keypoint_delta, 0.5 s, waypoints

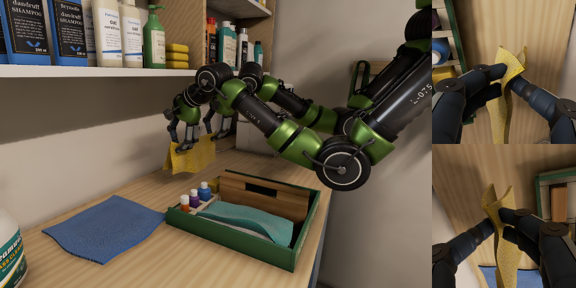R 0 214 856, -21 97 16, 77 26 -58, 2, tips 0 -17 145, 12 1 146, -12 3 146. L -101 216 724, -20 97 16, -76 -26 59, 1, tips 0 13 144, 12 -4 146, -12 -6 144. Base. Camera 386, 1 27 96, 100 -2 0

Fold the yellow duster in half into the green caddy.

R501501500502499498495497503t500512495i500491496m500491496 L502500499499501499492499504t500490496i500509495m500504498 B500500500
